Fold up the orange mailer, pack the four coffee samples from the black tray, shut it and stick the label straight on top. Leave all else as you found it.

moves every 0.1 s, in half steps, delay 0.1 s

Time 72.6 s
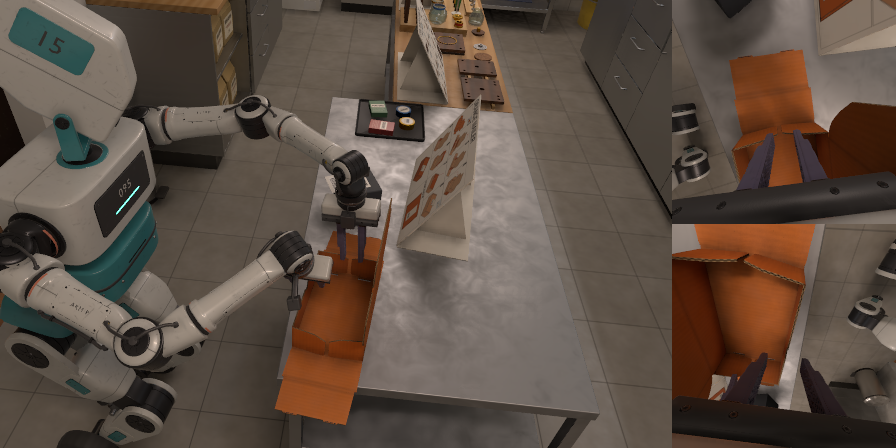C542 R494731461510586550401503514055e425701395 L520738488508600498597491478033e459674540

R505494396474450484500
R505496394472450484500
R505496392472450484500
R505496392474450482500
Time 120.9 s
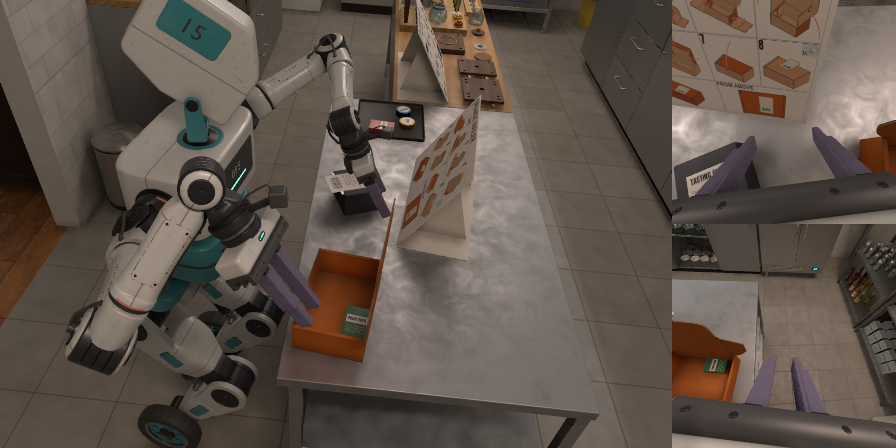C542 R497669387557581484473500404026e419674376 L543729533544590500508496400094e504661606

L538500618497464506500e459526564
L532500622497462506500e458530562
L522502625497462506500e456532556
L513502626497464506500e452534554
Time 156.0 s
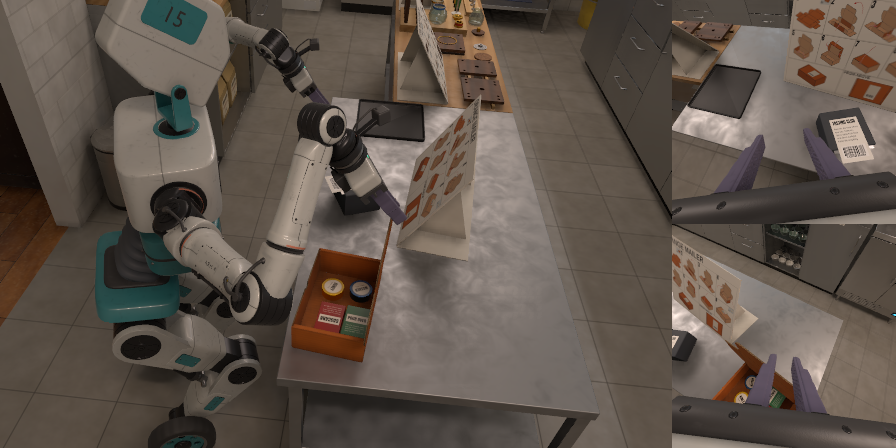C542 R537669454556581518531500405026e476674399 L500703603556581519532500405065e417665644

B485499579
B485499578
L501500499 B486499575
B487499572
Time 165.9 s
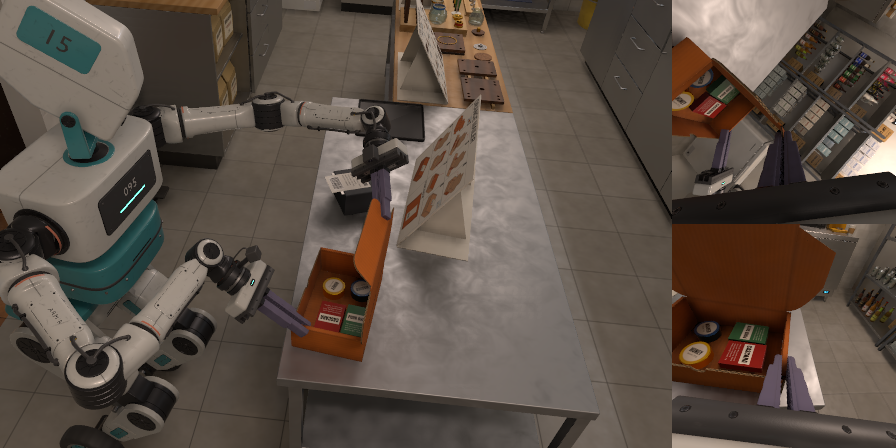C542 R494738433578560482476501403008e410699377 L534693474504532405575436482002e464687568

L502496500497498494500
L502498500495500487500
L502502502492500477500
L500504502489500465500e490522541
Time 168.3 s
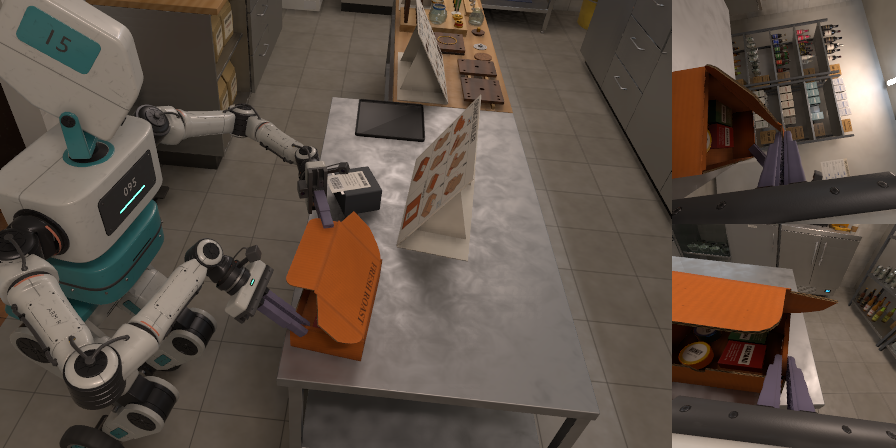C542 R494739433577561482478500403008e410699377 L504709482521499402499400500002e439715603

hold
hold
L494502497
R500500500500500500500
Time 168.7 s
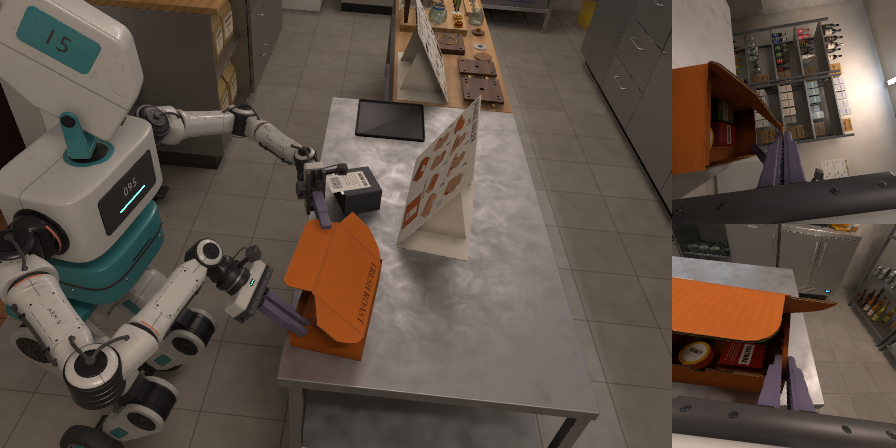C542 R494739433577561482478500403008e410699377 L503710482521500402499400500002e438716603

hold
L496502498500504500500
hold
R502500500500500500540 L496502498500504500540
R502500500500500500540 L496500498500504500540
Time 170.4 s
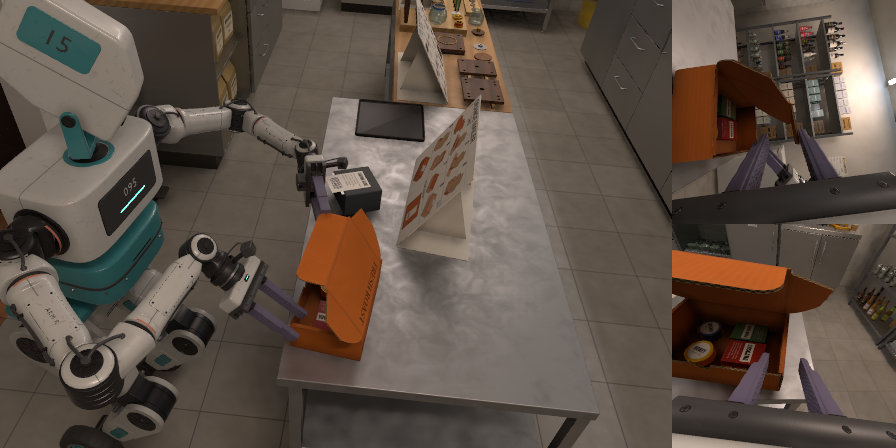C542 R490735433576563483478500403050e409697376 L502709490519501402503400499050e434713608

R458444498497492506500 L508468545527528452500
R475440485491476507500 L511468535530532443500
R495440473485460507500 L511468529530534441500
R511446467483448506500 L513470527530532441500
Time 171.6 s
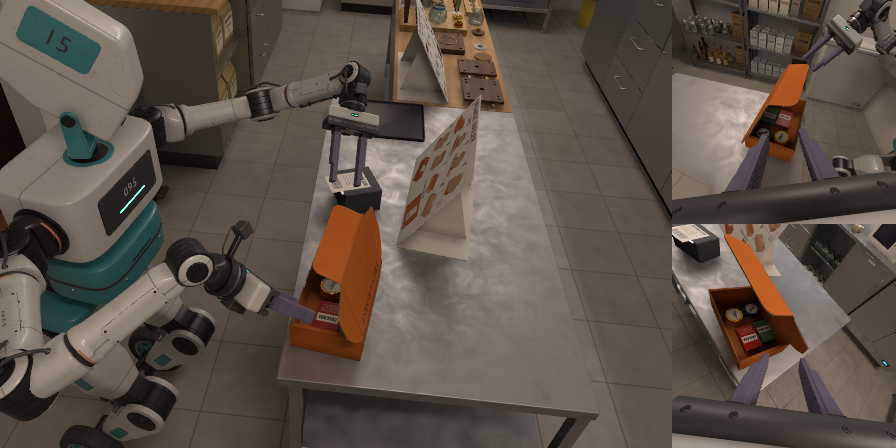C542 R494703418562573528565471430050e392684364 L514696506494564424403478488050e458690584

R557492492479448504500 L549518475532530443500
R551498495481456504500 L547514477529528449500
R543500496483466504500 L540512482525522456500
R530500497490476503500 L527508489517516470500
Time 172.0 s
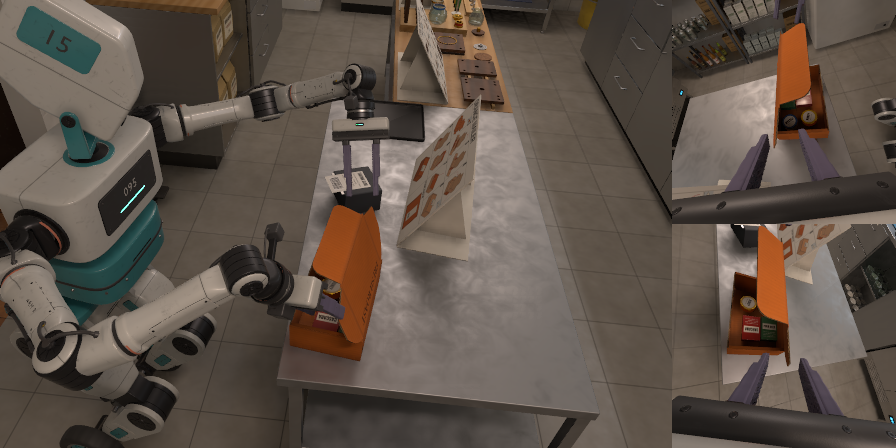C542 R505701416546580538588466465050e408680375 L525700501509580441403520512050e462683573

R518500498494486499500 L515504491510510481500
L507500495
hold
R500500498498502500500
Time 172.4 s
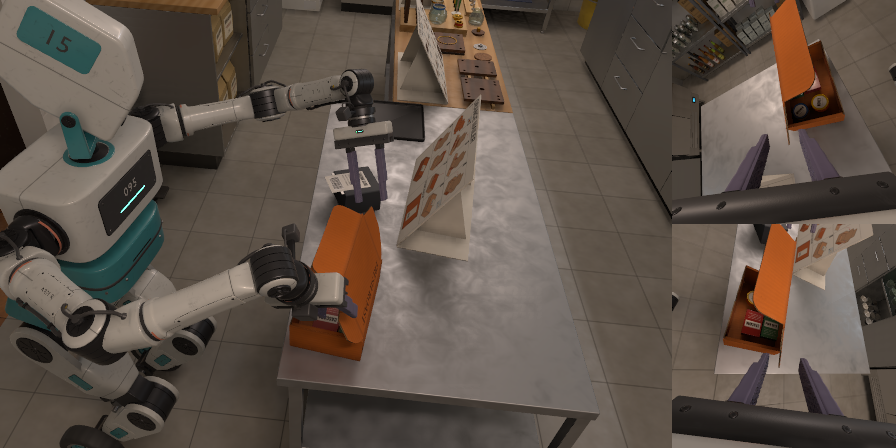C542 R510701416540582540592466479050e415677383 L529701499518583448409534522050e462682571

hold
R502504502 L500506498
R507516509 L501518490500500498500
R512532517 L504532482
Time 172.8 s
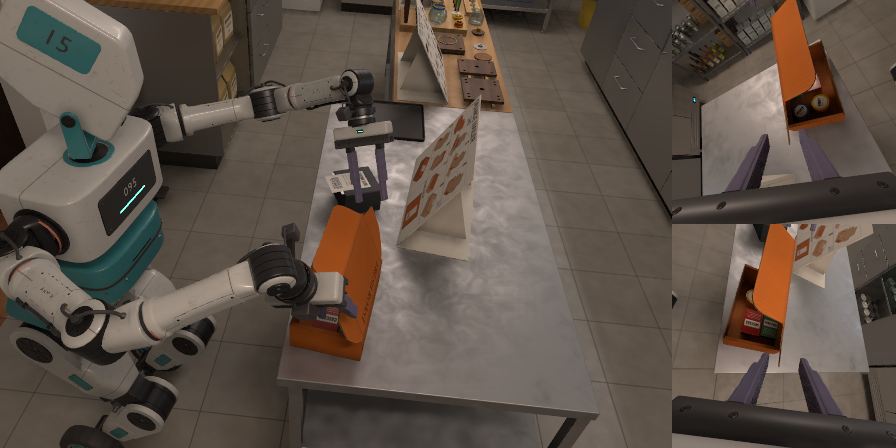C542 R510702416540583539591466478050e415677382 L529702498518583447409534522050e462682571

R517546526498500498500 L506546477
R517550526 L507552473498500498500
R514540522498502498500 L504540476
R509524513 L503524486
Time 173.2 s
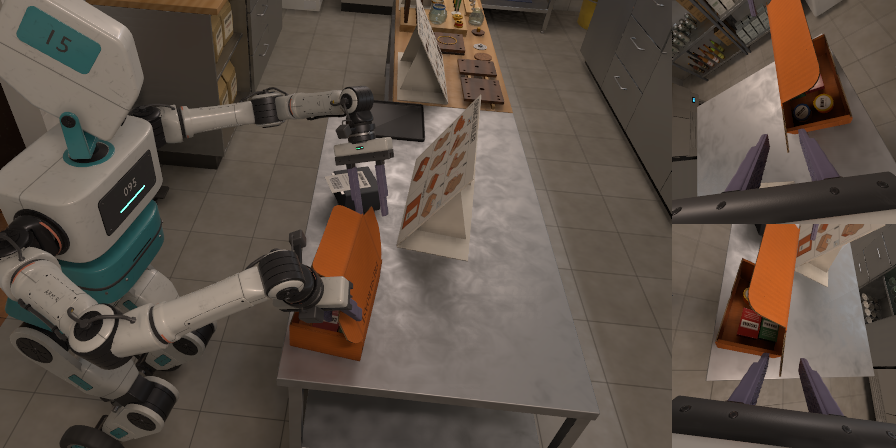C542 R513711421541583538591465479050e416682383 L530711493519583447409535522050e463687570

R503510506 L501510494
hold
hold
R500500498500500500460 L500498500500498500460
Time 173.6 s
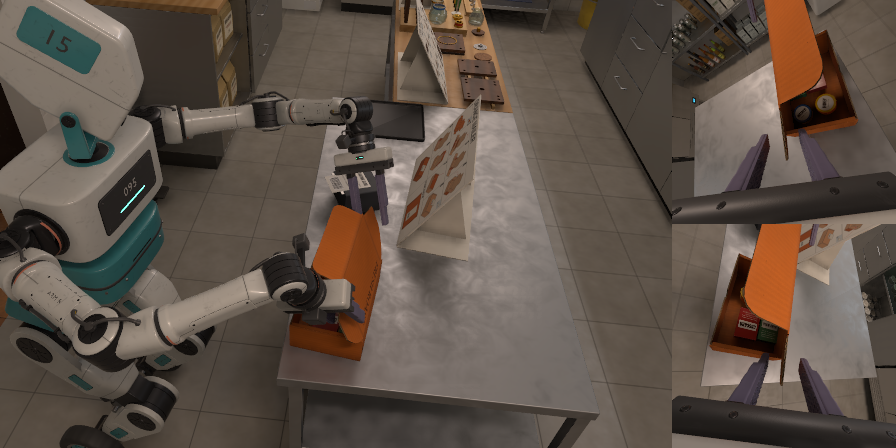C542 R514714423542583537591464478050e417683384 L531714492520582447409536522050e463689570

R500500498500500500460 L500500500500498500460
R500500500500500500460 L500500500500500500460
R500500500500500500462 L500500500500500500462
hold
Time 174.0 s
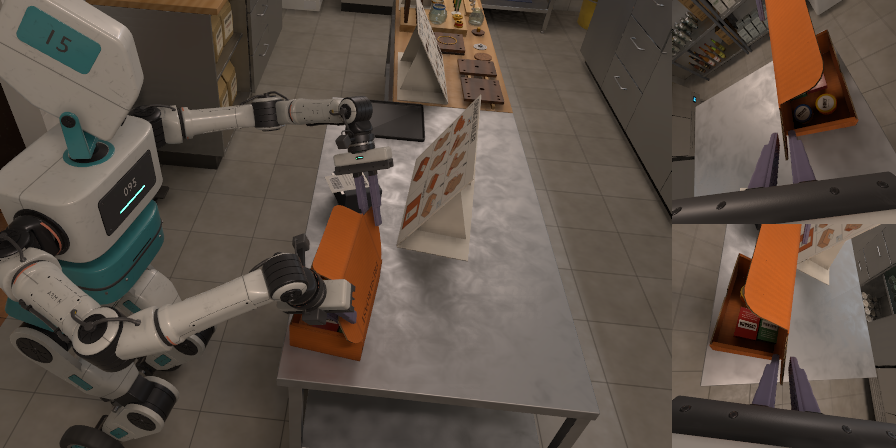C542 R514714423542583537591464478010e417683384 L531714492520582447409536521009e463689570

hold
hold
hold
hold
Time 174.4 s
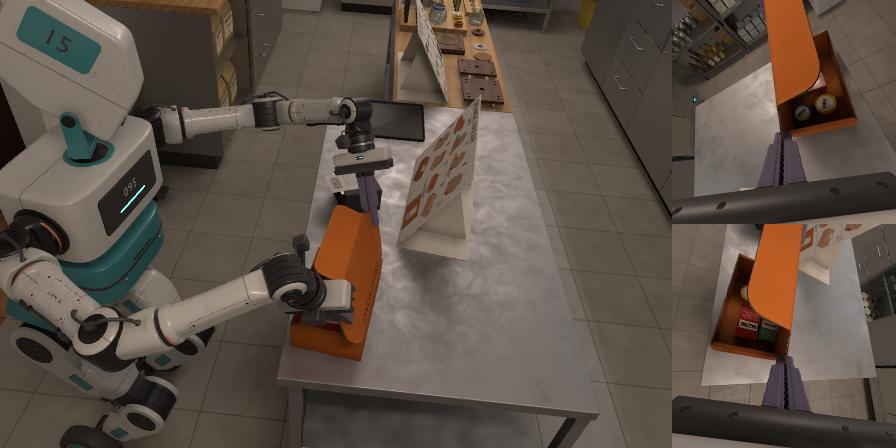C542 R514714423542583537591464478002e417683384 L531714492520582447409536521002e463689570

R498500502504506500500 L498500502496494500500
R496500504506516499500 L496502502494484501500
R492502503512530497500e469506465 L492502501488470503500
R489504505517544496500 L488504501483456504500
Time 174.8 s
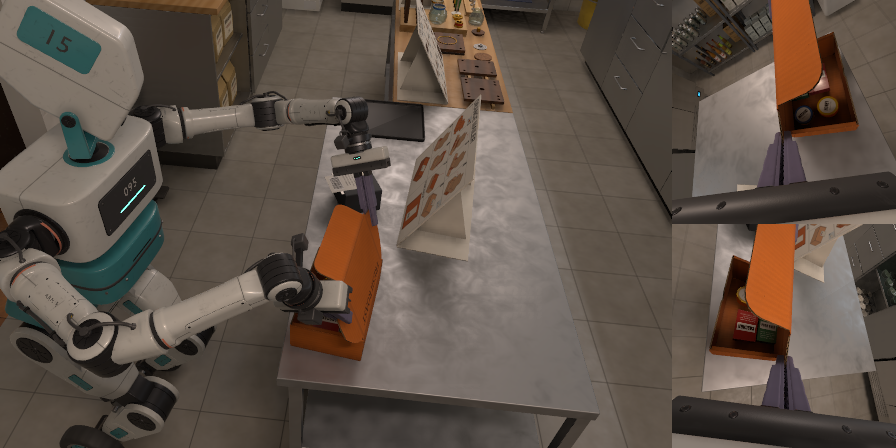C542 R514714423546581536588464469002e415684382 L530714492524581446407536512002e462690573

R487504507521552496500 L484504498481448504500
R487506509522556496500 L484506496479444506500
R489506511522560496500 L486506495477440506500
R489504513522560496500 L486506495477440508500
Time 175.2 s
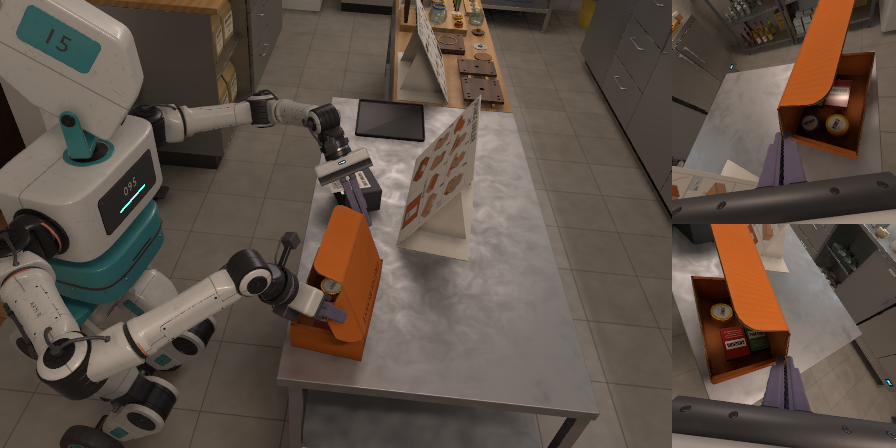C542 R511715424562574526566469432002e406686373 L527715491544573448411532468002e458694583

R490504515522558496500 L487506493479442508500
R492506515522558496500 L487506491479442508500e508500485
R496506516522560496500 L489506489479440508500e515496469
R498504516522560496500 L491506487479440508500
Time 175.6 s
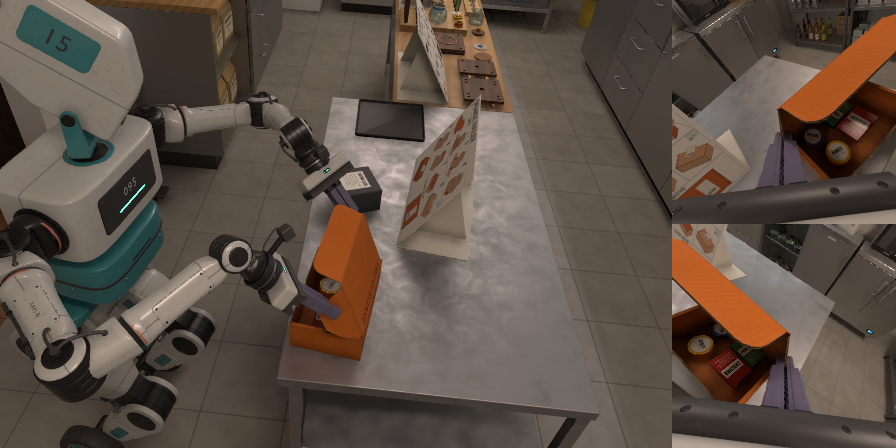C542 R509716428573568507527481406002e405686372 L524716490562567460433519428002e457695584

R498504516523558494500 L491504485478440504500
R498504518521558490500 L489506487478442502500
R490512515516546480500 L485514490477454490500
R483522512507530467500 L480522498479470474500
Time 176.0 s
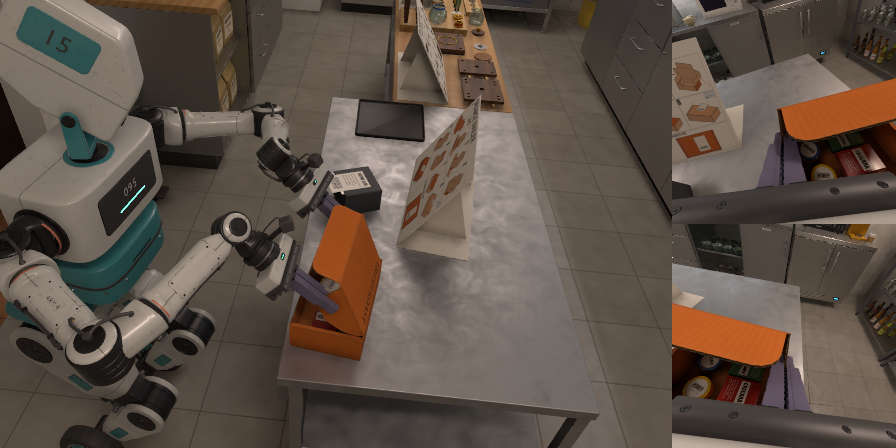C542 R509717431576563485483497402002e414687380 L522717487575562479472503404002e462697573

R483520508501516468500 L482522500487484473500
R490514503500506480500 L490516501494494483500
R494512501497502488500 L494512501497498488500e497504508
R494512501497500488500 L492512503497500488500e497492512
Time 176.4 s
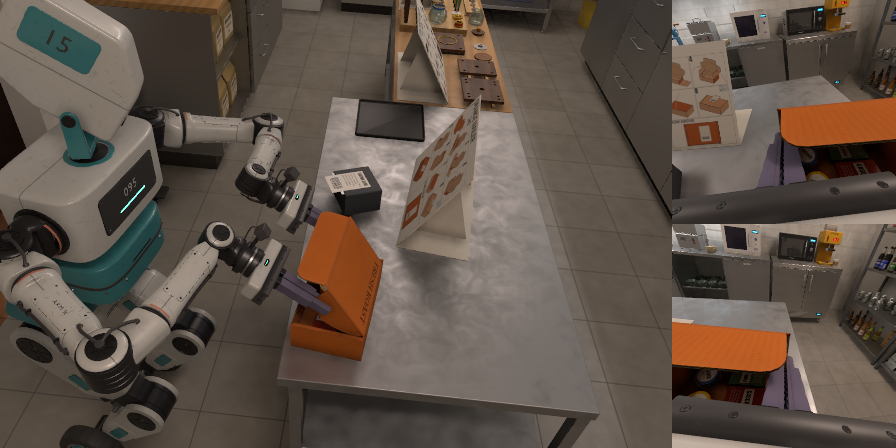C542 R506721433586546477473503404002e415694381 L518721487587545482481497402002e461704572

R494512503497500488500e498500500 L490512497497500488500e503470508
R493510505497500488500e506470501 L487510489497502488500e509422495
R491510505497500488500e508450505 L490512497497502490500e509380491
R491512509497498488500e514416520 L490514501497502490500e503360468
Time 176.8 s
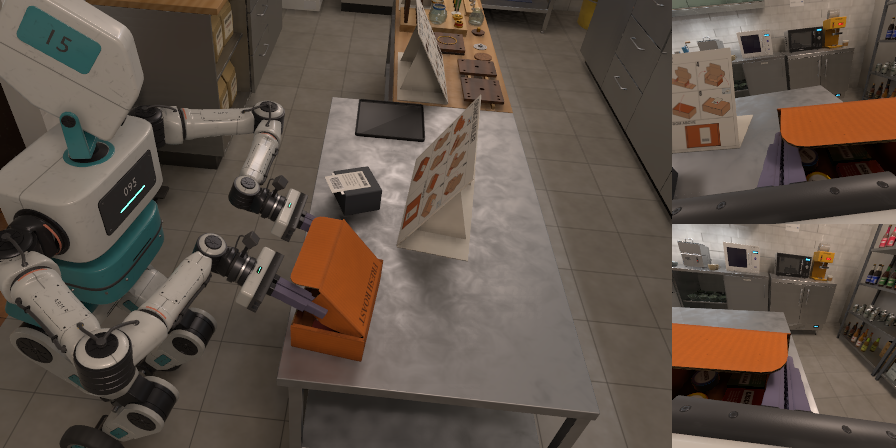C542 R504723433590535476473504404002e414693380 L516723486592534481481496402002e462696574

R493514511495498487500e522384542 L490516501497500488500e498356441
R496510504497498492500e517396548 L496510504499500492500e489384431
R498504500498498498500e507442529 Le490438463
L500502502
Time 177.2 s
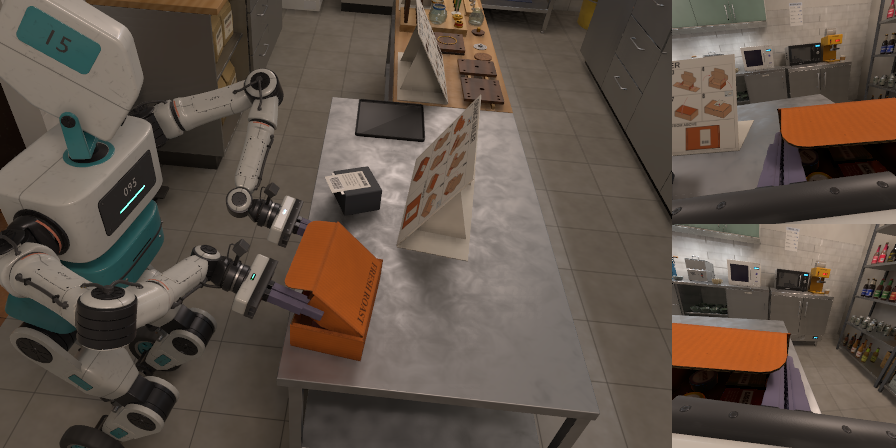C542 R503725434593526476474504404002e417674387 L515725487595525480480496402002e461668563

hold
hold
R500502500500502500534
hold
hold
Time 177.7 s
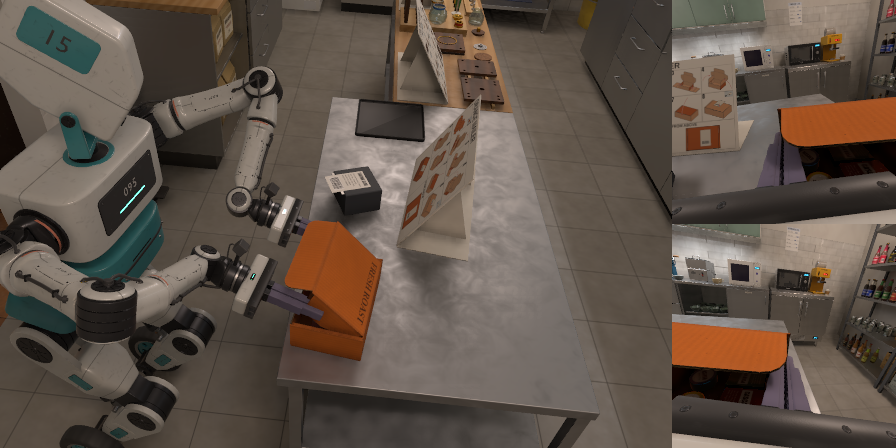C542 R503725434593526475474504404002e418671388 L515725487595525480480496402002e461666562

L500502502500498502500
hold
R502498500500500500500
R494496501
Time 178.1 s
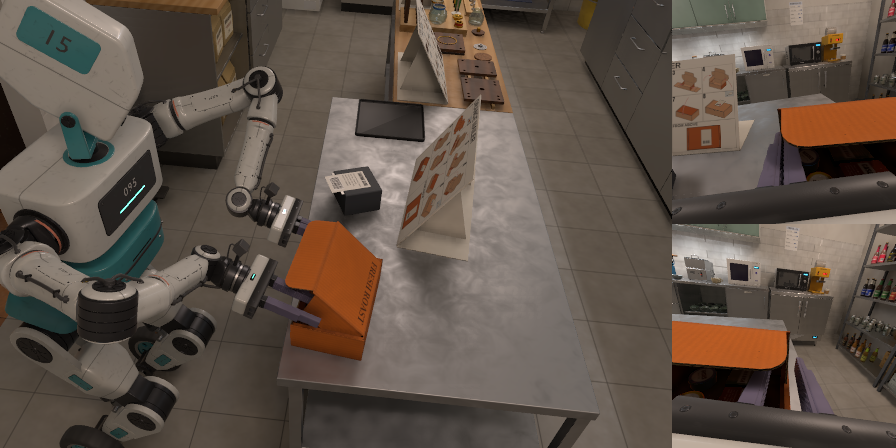C542 R502726434593527475473504404036e418672388 L515725487595526480481496402002e461666562

R479492504
R459488512
R438482518
R429478503e487482493
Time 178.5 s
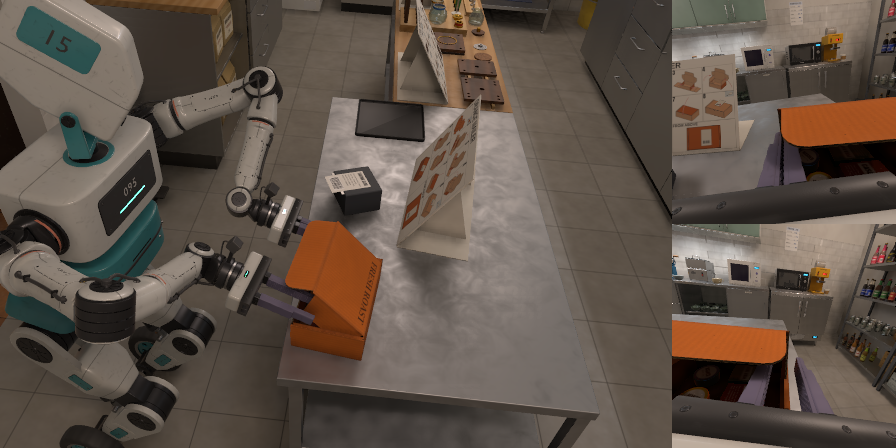C542 R497724435593527475473504404036e417671388 L515725487595526480481496402002e461666562

R437478471e465478466
R459474448505500509500e434472439
R490460443514496523500e399460424 L500502500
R515446455523492534500e388454434
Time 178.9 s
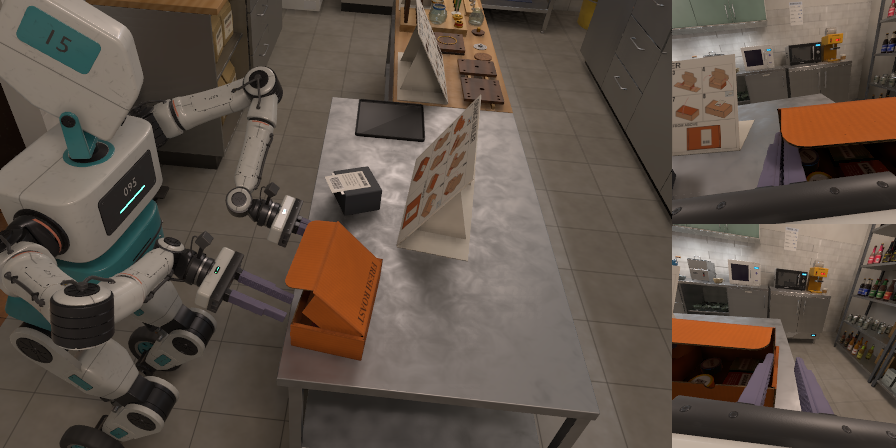C542 R484719430593529476474505404036e409666380 L515725487595526480481496402002e461666562

R526440477528492541500e414464459
R532438497532490543500e454482481
R541444512536488546500e494486503
R549460529536486544500
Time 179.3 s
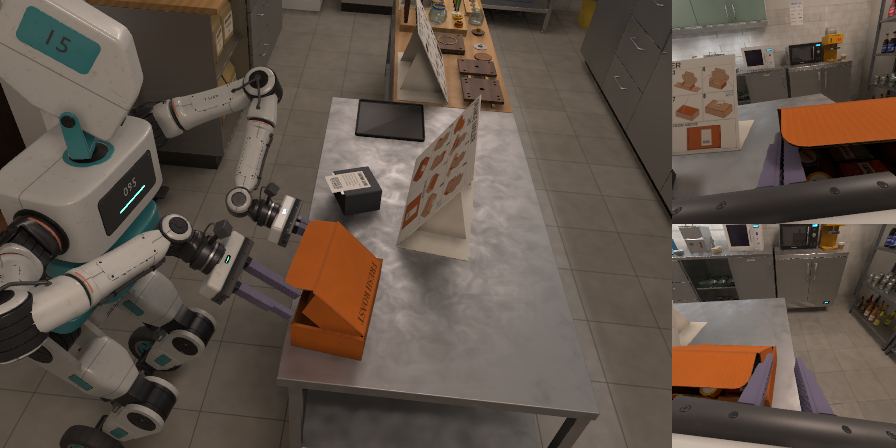C542 R489706424581558490477517404036e391659370 L515725487595526480481496402002e461666562

R559488554535486536500
R567514569531486527500
R571524573526488523500
R567528571524490521500
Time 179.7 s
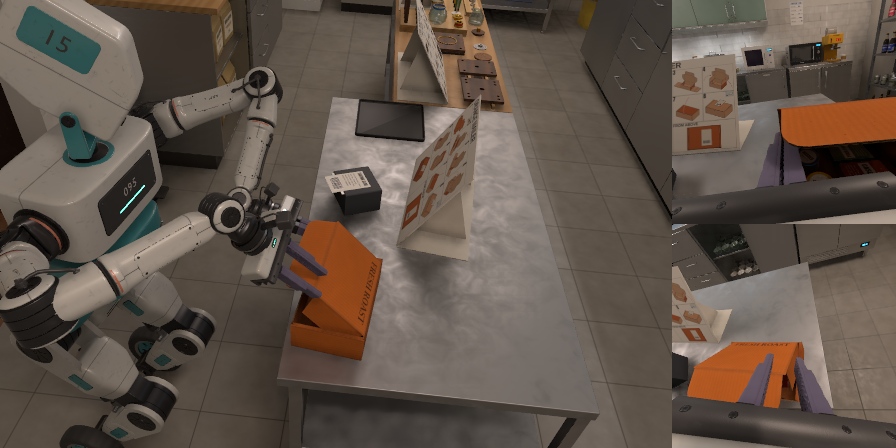C542 R502702435561578516479535409036e402659378 L515725487595526480481496402002e461666562

R562528567522490518500
R553524556518492516500
R538518540513494511500
R524512524508498505500
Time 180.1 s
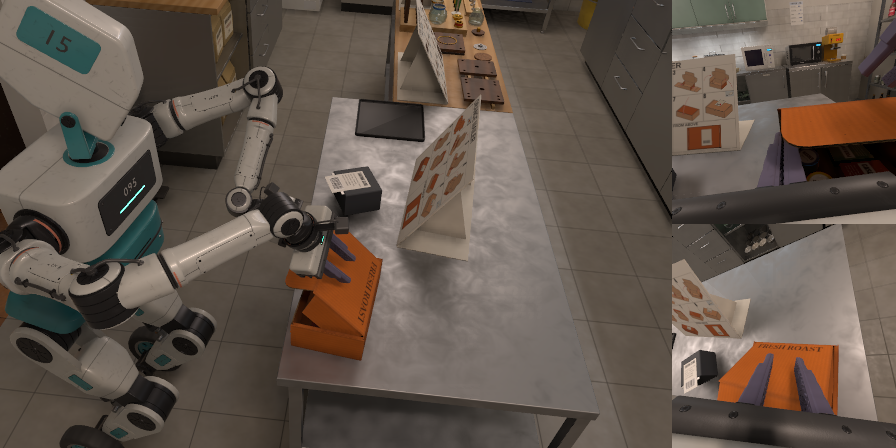C542 R516707449546582534480547414036e419666393 L515725487595526481481496402002e461666562

R511506511504500500500
R504502502502500500500
hold
hold
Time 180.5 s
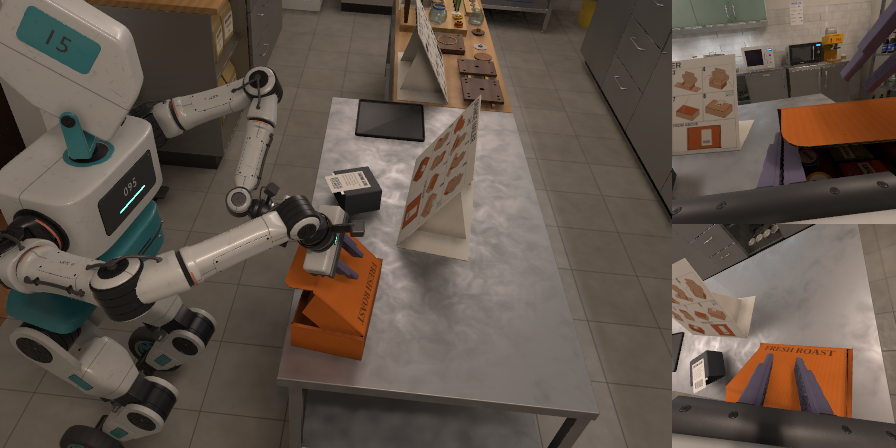C542 R519708453543582538480550416036e422668397 L515725487595526480481496402002e461666562

R502512502
R506526505
R509540507
R509548509498500498500
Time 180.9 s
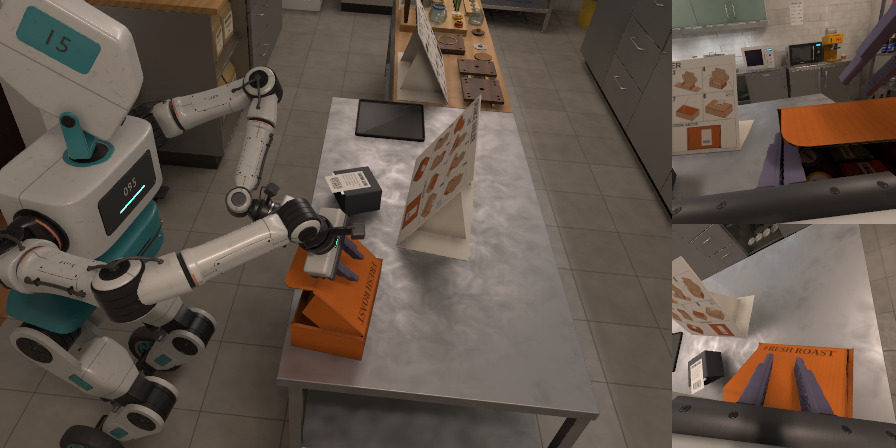C542 R520711453544582538480550416036e423669397 L515725487595526480481496402002e461666562

R507542507
R506528505
R504514504
hold
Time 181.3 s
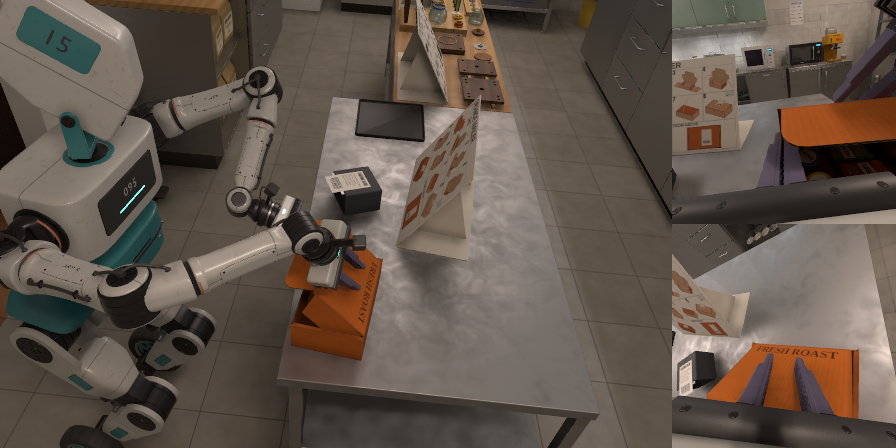C542 R521720455544581537480550416036e424673398 L515725487595526480481496402002e461666562

hold
hold
L500502500500500500534
hold
hold
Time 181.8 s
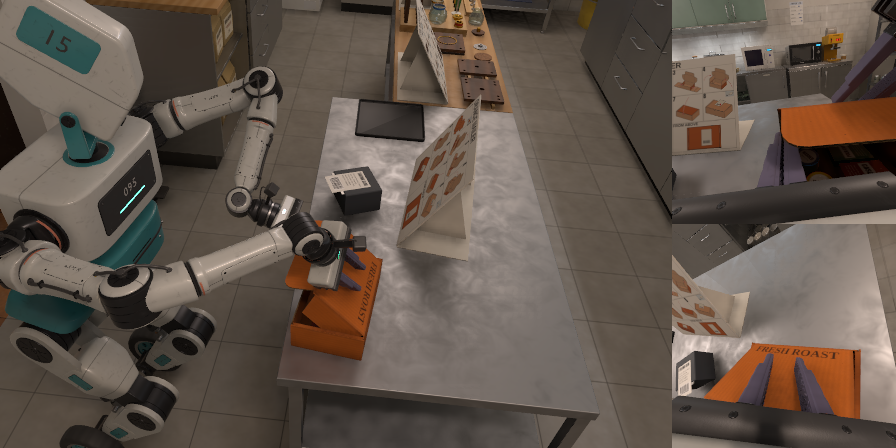C542 R521720455544581537480550415036e424673398 L515725487595525480481496402002e461666562

hold
hold
hold
hold
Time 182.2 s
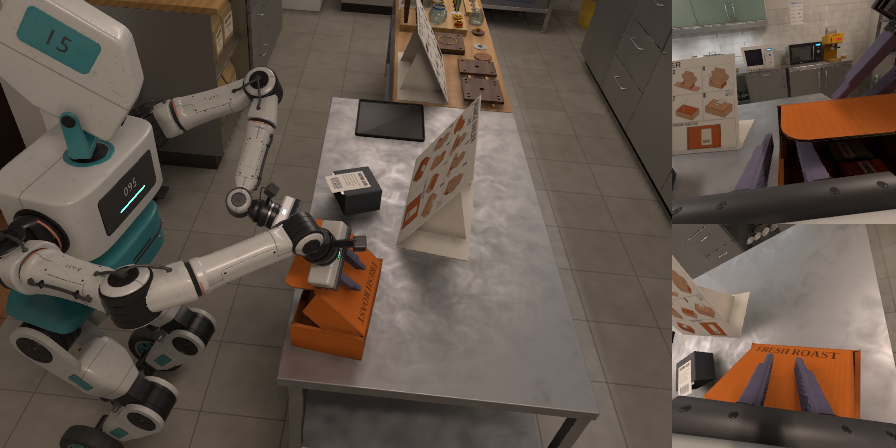C542 R522720455544581537480550415036e424673398 L515726487595526480481496402036e461666562

hold
L492496501
L478494504
L455488510e496486502
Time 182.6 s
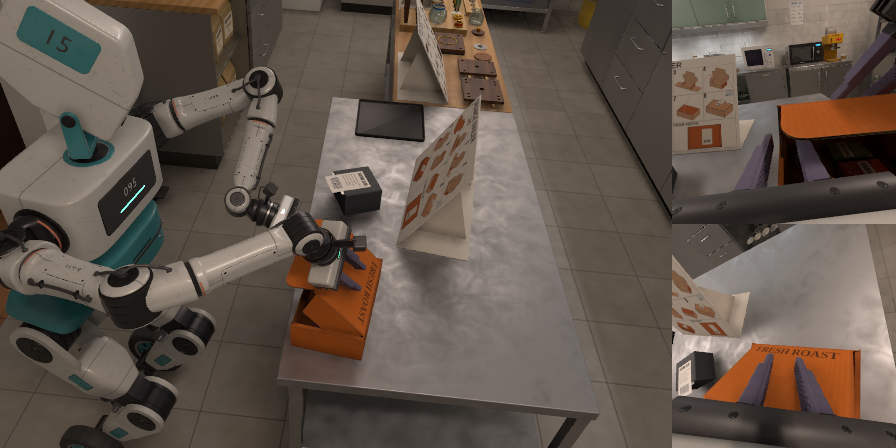C542 R522720455544581537480550416036e424673398 L514725488595526480481496402036e461666562

L432480515e494480501
L427480511513508509500e484466517
L439490504534522525500e464440543
L452496501549532537500
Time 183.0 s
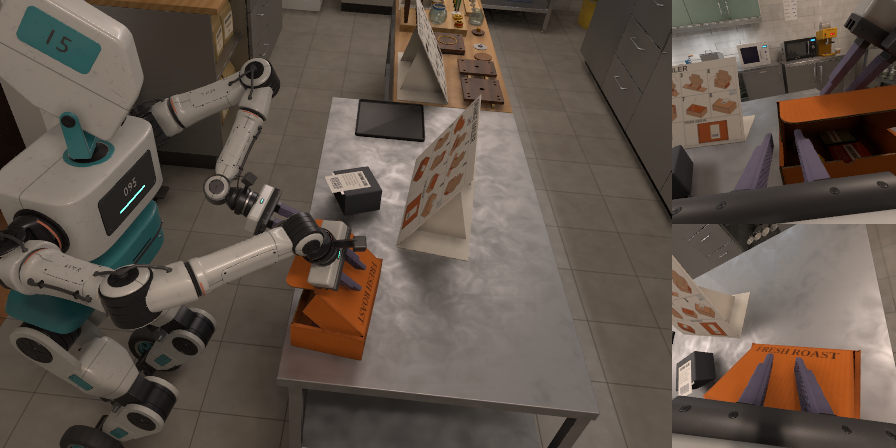C542 R522720455544581538480550416036e424673398 L500722490592533478476503403036e459661564

L456498498554536542500
L458498498554538544500
L458498498554538544500
L458496498554540544500
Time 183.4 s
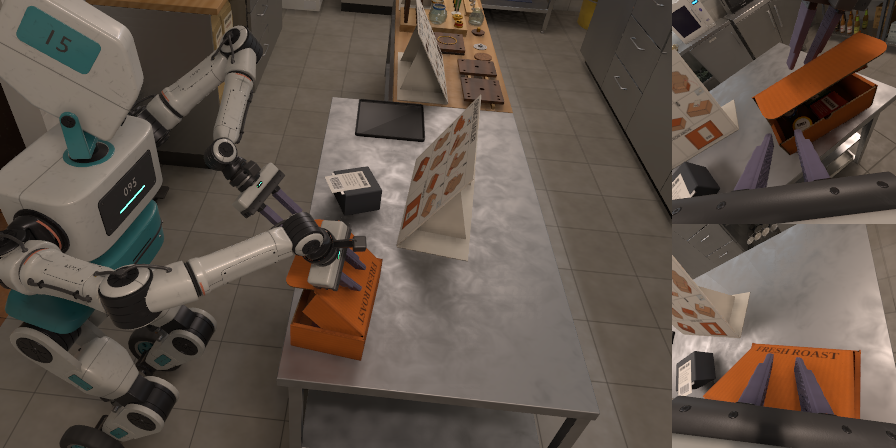C542 R522720455544581537480550416036e424673398 L490721490570568476446527420036e447646574

L456496498554542544500
L457494484538550540500
L462494458513562533500
L470494439489568529500
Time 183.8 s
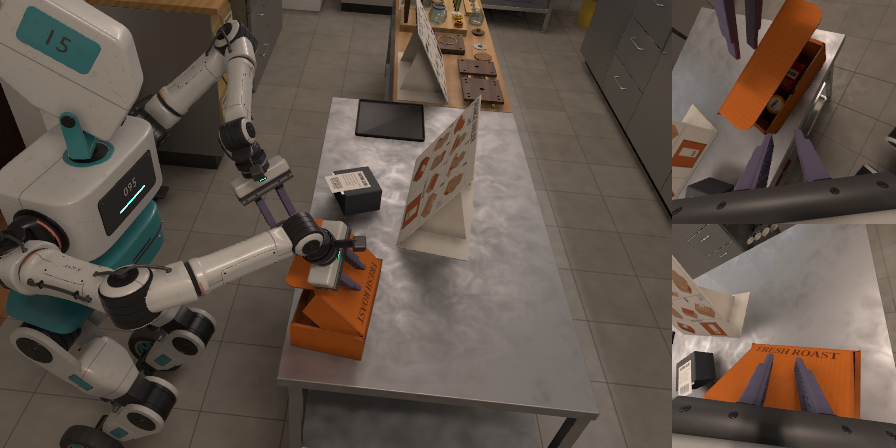C542 R521720455544581537480550416036e424673398 L481719487538591483415528455036e445642571

L475490427473568525500
L479490428468564521500
L481490434468560519500
L481490446472550515500
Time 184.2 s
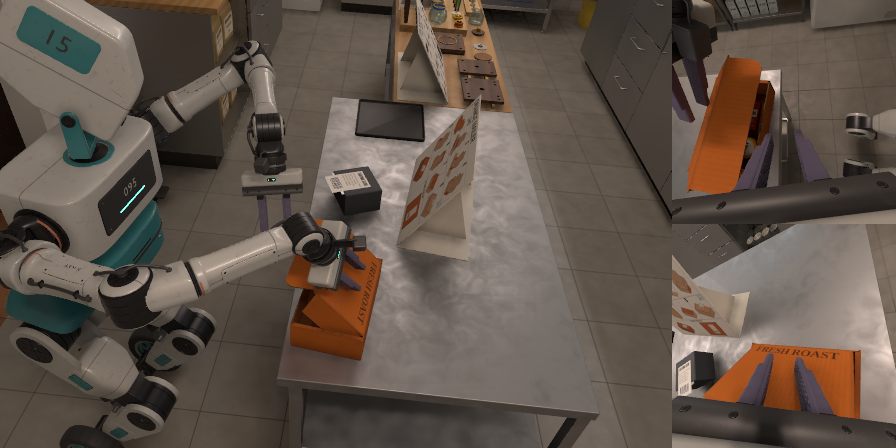C542 R521720455544581537480550415036e424673398 L476717471505589454400506500036e453656575

L488492463481534510500
L492496479487520507500
hold
L500500500
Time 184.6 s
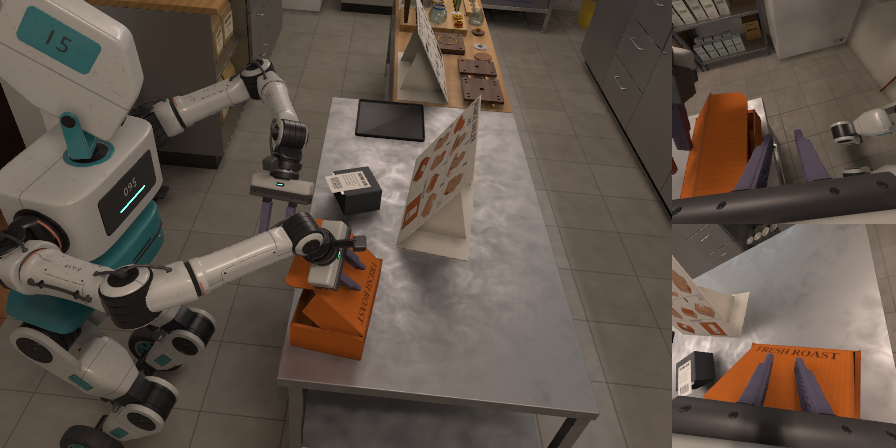C542 R522720455544581537480550415036e424673398 L473716464487582444403500523036e458666573

hold
hold
R498506500 L500500498
R496510500502498500500
R492516501 L506504497
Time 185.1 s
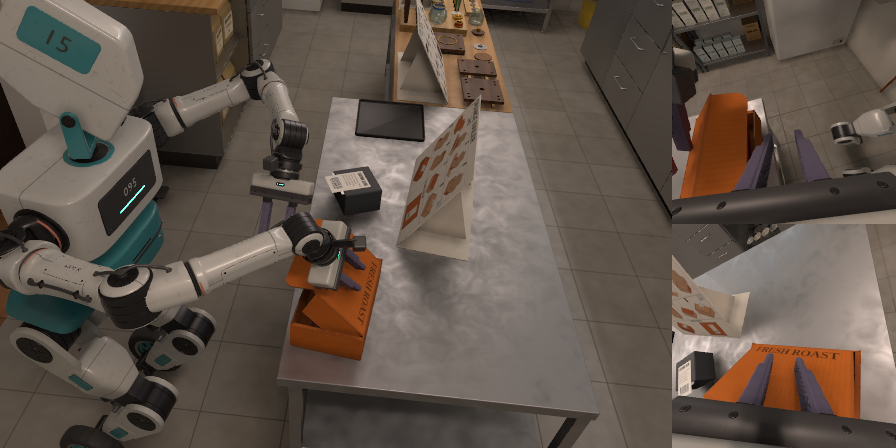C542 R521720455545581537480550415036e424673397 L473716464487582444403500523036e458666573

R492518503 L512510497e501496494
R494516501 L512524497e503502494
L512534497
R498512500 L514538497
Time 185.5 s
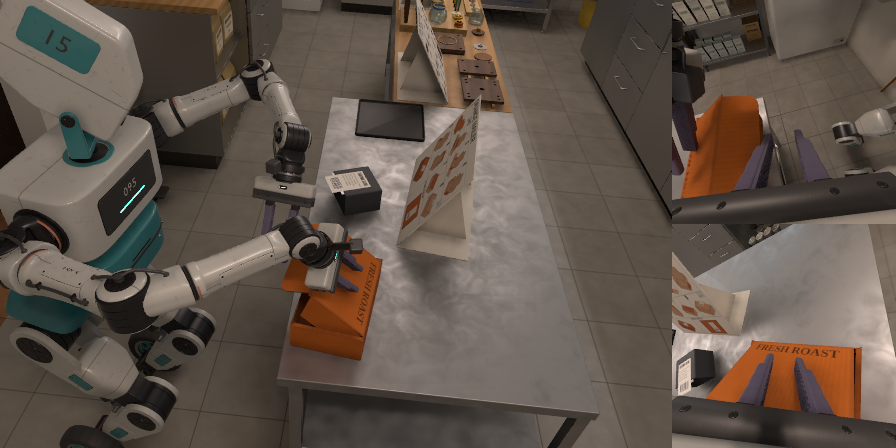C542 R520721455545581538481550416035e423674396 L475718463487582444403500523036e459666572

L516536498
L519534496
R498512500 L525532494
R496514502 L529528493
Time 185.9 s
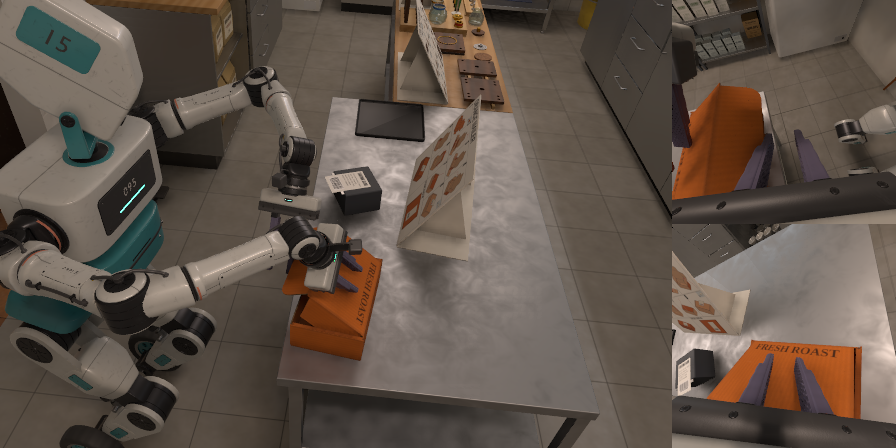C542 R520722455545581538481550416035e423674396 L478726463487582444403500523035e460671571

R496516502 L533522493
R494518501 L537514492
R492522501 L539508492
R489526505 L527502495
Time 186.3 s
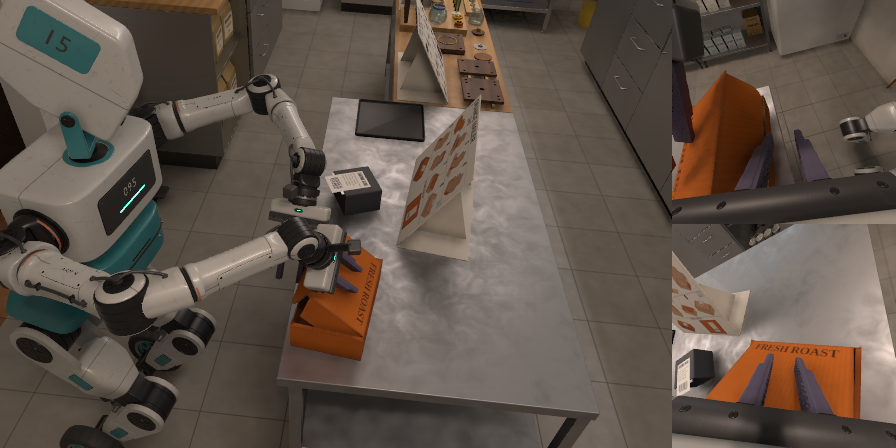C542 R520722455546580538482551416035e423674395 L484732461486582444403499523035e462674567

R485532505 L512500497
R485532505
R488534503 L502498498
R487538505 L498498500
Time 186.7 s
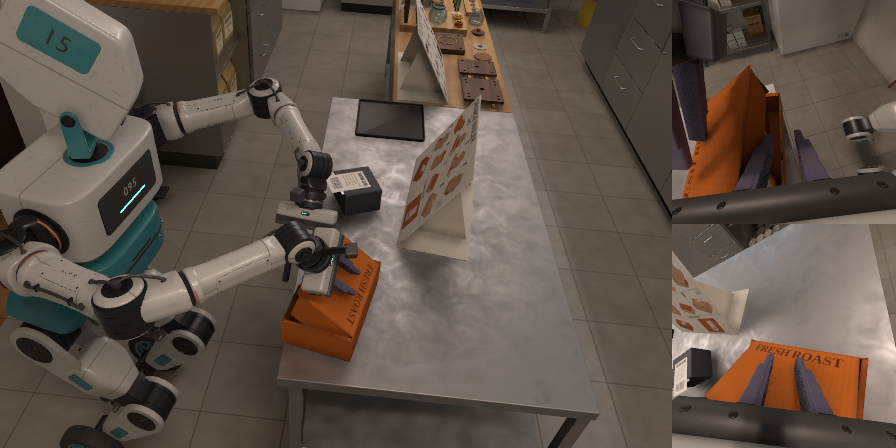C542 R519724455546580538482551416035e422675393 L487733461487582444403499523035e463675566

R487542505 L494496501
R487546505e504506502 L483488504
R487550505e506512503 L473482507
R490548503e504516500 L467474509
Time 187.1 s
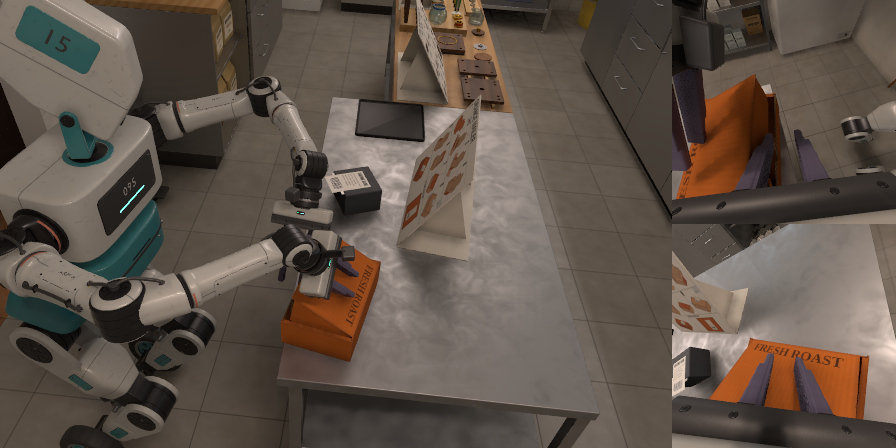C542 R518727455547580538482551416035e422675392 L483732461487582444403500523035e462675568

R496536502 L461470510
R498520502 L465468509
R498520502 L475474506
L488486503
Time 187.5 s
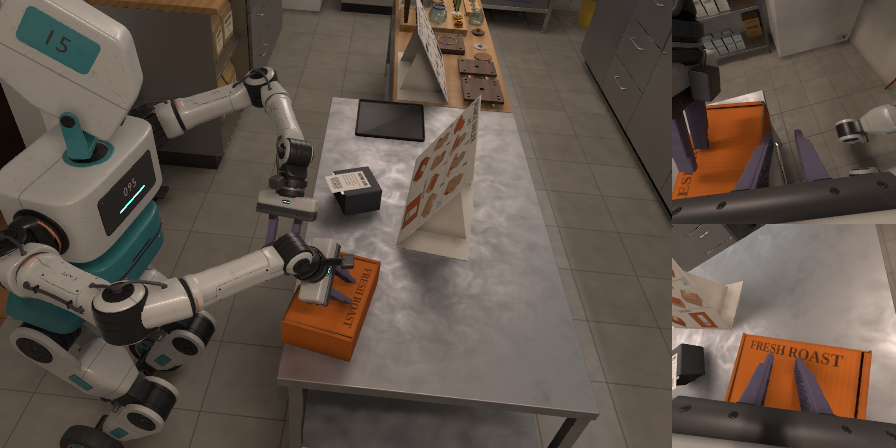C542 R517732456545581538481550416035e422677392 L476726463488582444403501522036e460671572

hold
hold
hold
hold
hold
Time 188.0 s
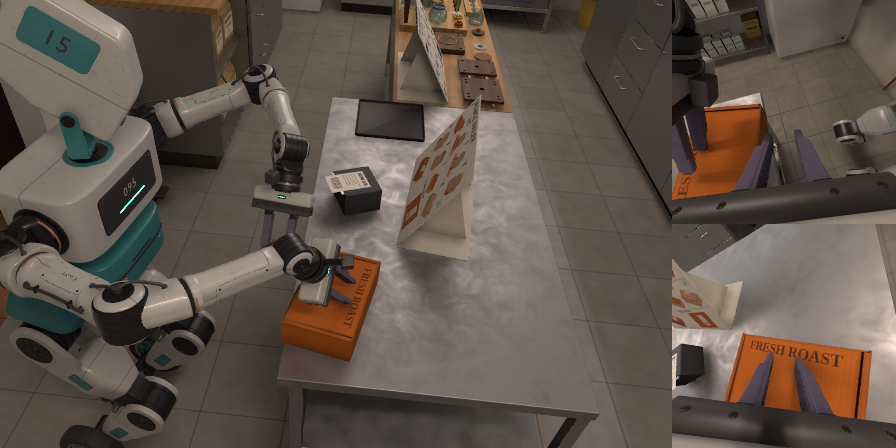C542 R517732456545581538481550416035e422677392 L474724464487582444403500523036e459670573

L502502498
hold
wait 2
R498516502500500504495 L499486510500500500490
R498512502 L498468522500498500500
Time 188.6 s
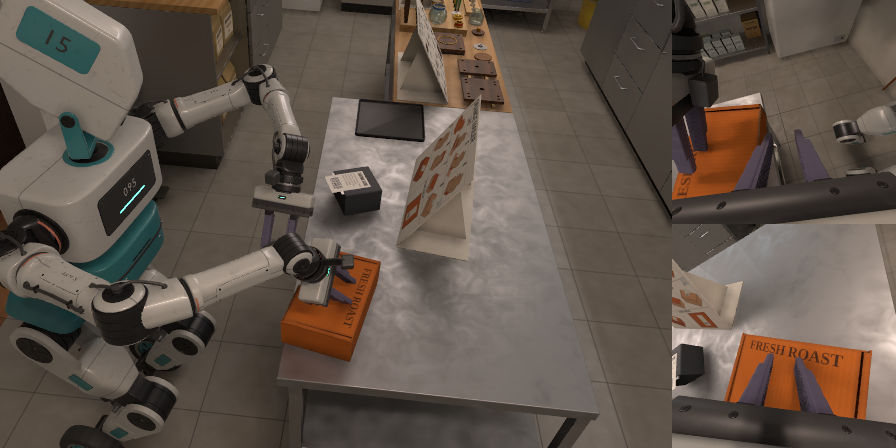C542 R517732456545581538481550416035e422677392 L474724464487582444403500523036e459670573

R498506502 L496450542495492508500e477484546
R498500502 L498444560488482515500
R500492502 L505458571477468526500
R500484502 L513480574468456537500
